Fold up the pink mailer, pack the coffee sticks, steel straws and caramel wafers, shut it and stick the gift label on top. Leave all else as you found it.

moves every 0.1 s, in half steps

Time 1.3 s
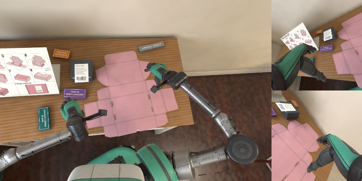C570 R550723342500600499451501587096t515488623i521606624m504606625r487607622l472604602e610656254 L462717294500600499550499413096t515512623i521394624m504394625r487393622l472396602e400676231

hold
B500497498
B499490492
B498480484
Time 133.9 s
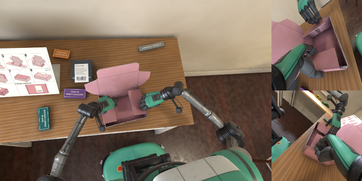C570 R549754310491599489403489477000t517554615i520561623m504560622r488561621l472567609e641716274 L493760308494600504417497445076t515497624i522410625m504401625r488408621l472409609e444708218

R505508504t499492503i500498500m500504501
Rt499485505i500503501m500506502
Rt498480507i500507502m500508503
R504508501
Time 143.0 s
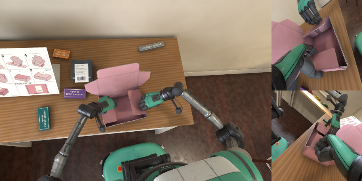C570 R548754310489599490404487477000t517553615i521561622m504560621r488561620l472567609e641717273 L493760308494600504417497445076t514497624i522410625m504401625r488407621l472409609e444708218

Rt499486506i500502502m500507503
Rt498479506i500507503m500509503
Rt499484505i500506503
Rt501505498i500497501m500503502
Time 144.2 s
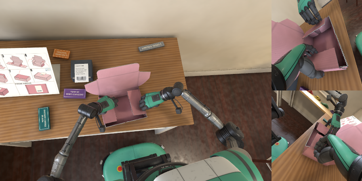C570 R548754310489599490404487477006t516541620i521563622m505561622r487562621l472567609e641717273 L493759308494600504417497445076t514497624i522410625m504401625r488408621l472409609e444708218

Rt500495502i500501502m500506502
Rt502515494i500493499m500501501
Rt504529487i500487497m500497500
Rt503523489m500498500
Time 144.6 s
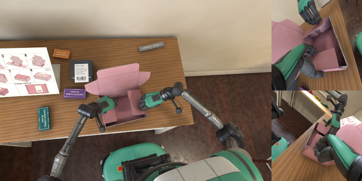C570 R548754310489599490404487477000t518553615i521562622m505560622r488561620l472567609e641717273 L493759308494600504417497445076t514497624i522410625m504401625r488408621l472409609e444708218

Rt501510495
Rt500500501i499493499m500502501
Rt499492504i500498501m500504502
Rt499485505i500502502m500507502
Rt498479506i500507503m500509503
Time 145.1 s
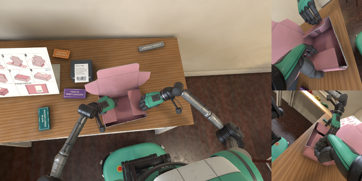C570 R548754310489599490404487477002t516544619i521563622m505561622r488562620l472567609e641717273 L493759308494600504417497445076t514497624i522410625m504401625r488408621l472409609e444708218

Rt499484505i500506503
Rt501504499i500498501m500503502
Rt503524490i500489498m500499500
Rt504527487i499487497m500497500
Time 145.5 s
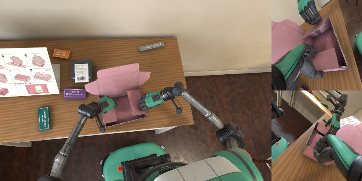C570 R548754310489599490404487477000t517549617i521562622m505561622r488562620l472567609e641717273 L493759308494600504417497445076t514497624i522410625m504401625r488408621l472409609e444708218

Rt502517491
Rt501504498i499491498m500501501
Rt500496503i500495500m500503502
R511540505t499488506i500500502m500506503
Rt498482507i500504503m499508503
